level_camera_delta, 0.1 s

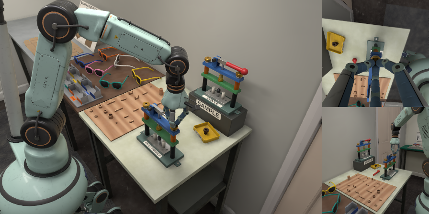R 50 611 691, 0 100 0, -96 0 -27, 5, tips 0 -10 147, 9 5 147, -9 5 147. Base. Camera 813, 0 61 79, 100 0 0

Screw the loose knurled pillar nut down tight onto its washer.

R500496499500504501502t500500500i500500500m499500500 B500500500
